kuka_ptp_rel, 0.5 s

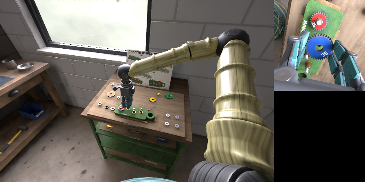R joints 119 53 50 117 98 69 8, 651 -269 102, 0 0 -100, 75 -66 0, 54. Torso joints 676. Base. Head -29 40. Camera 124 -43 675, 67 -38 -64, -49 -87 0

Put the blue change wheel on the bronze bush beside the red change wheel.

PTP_REL {A1 -1.45, A2 -0.33, A3 -0.81, A4 -0.20, A5 -1.49, A6 -1.62, A7 0.45}
GRIP(44.2)
